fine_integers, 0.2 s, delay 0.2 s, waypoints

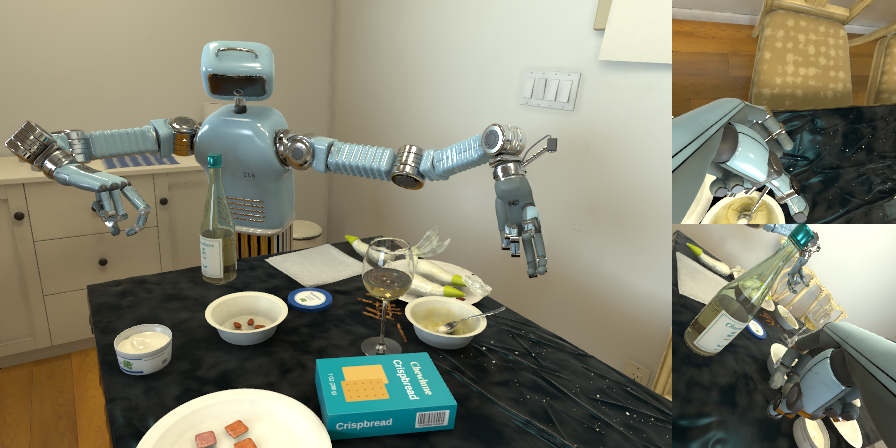R 603 -31 156, 11 13 -99, -16 98 11, 17, tips 16 72 126, 26 105 128, 7 106 127, -10 63 72, -21 60 63. L 463 780 172, 96 -1 -27, 25 -37 90, 69, tips 16 -46 128, 26 -132 128, 7 -132 127, -9 -63 72, -20 -61 63. Camera 1392 630 513, -91 -24 -33, -27 96 4
60306,-3136,15629,-2385,30075,1832,1665,1597,7214,12650,2589,10487,12775,684,10571,12681,-976,6296,7172,-2055,6050,6258,46265,77954,17192,17168,11560,12964,6938,1632,-4615,12771,2556,-13181,12759,701,-13224,12699,-909,-6268,7191,-2027,-6066,6284

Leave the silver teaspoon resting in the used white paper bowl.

done
